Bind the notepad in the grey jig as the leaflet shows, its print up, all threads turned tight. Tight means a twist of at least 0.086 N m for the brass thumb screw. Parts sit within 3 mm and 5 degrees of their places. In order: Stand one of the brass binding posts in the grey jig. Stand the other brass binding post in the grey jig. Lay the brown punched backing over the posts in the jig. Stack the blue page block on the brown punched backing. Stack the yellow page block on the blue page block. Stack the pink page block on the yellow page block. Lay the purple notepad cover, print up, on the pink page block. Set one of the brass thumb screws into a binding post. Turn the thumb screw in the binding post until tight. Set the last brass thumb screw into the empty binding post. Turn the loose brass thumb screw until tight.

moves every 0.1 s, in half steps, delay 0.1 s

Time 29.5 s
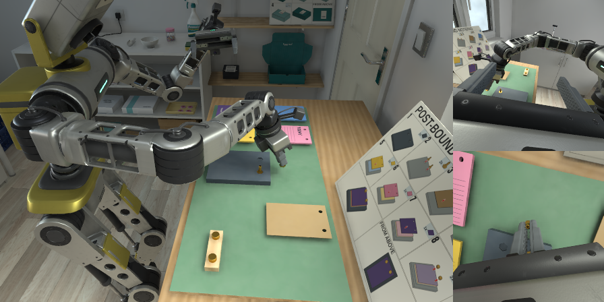C536 R531644435535592515541500409007e473588365 L485582482505507400400508495110e438635539

R432506554502474500500
R457508534502484502500
R478506518500492502500
R493504507500496500500
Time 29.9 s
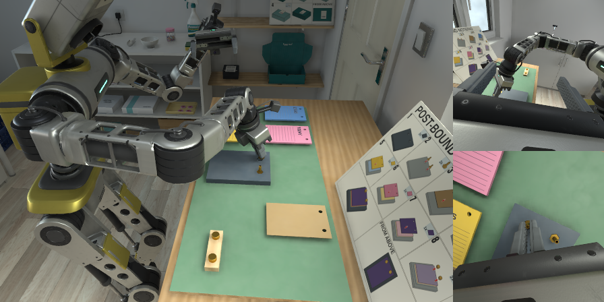C536 R518645444532593521554500416007e474589366 L485582482505507400400508495110e438635539

hold
hold
R500500500
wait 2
R500502500
R500504500
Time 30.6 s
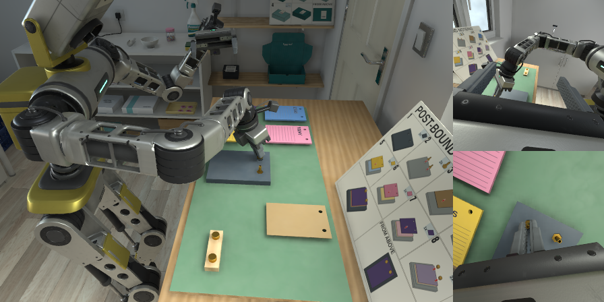C536 R518646445532592521555500417007e474589366 L485582482505507400400508495110e438635539

R500510500
R500512500
R500512500
hold
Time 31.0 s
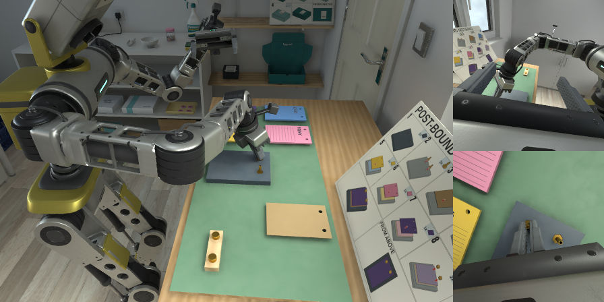C536 R518648445532592521555500417007e474590366 L485582482505507400400508495110e438635539

R500504500
R500502500
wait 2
R500502500500500500519
hold
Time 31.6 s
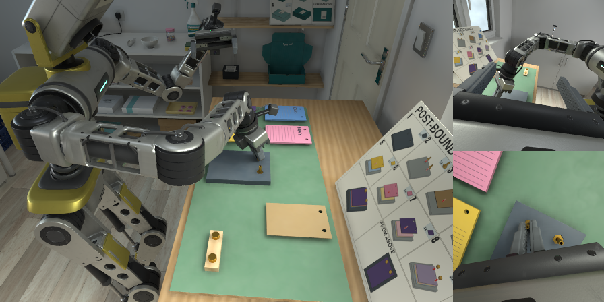C536 R518648445532592521555500417007e474590366 L485582482505507400400508495110e438635539

hold
hold
R500496500
R500490500
R501478496500502500500
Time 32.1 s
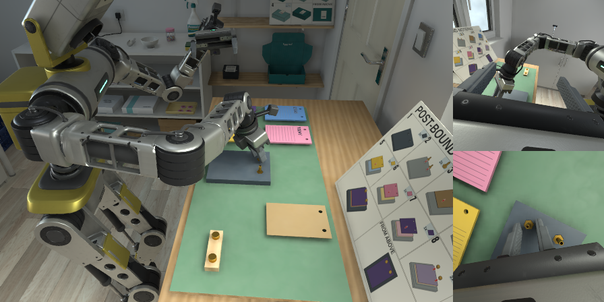C536 R518648445532592521555500417026e474590366 L485582482505507400400508495110e438635539

R504466489500504500500
R510466467500510502500
R521474437500520502500
R529486414500528502540
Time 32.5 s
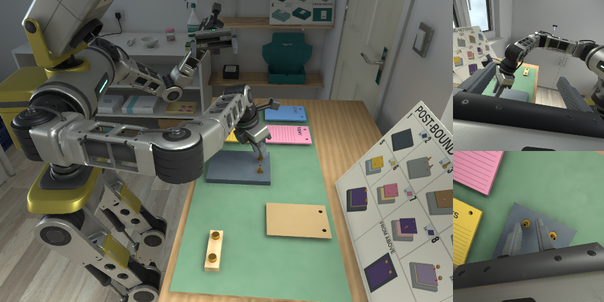C536 R519643442532593520552500415026e473587364 L485582482505507400400508495110e438635539

R534496401500532502540
R535500395500534502540e477494451
R535500393498534502540e478492457
R535500393498534502540e476492459
